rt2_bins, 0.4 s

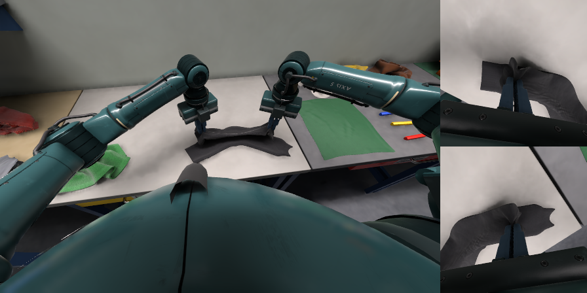R 453 -245 880, 0 -1 -100, -48 -88 1, 3. L 473 4 880, 0 0 -100, 41 -91 0, 4. Base. Head -8 55. Camera 101 -10 1296, 57 -8 -82, -14 -99 0

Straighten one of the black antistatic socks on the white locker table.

0 114 118 120 128 126 128 253 115 137 120 128 128 128 239 128 128 128 128 128
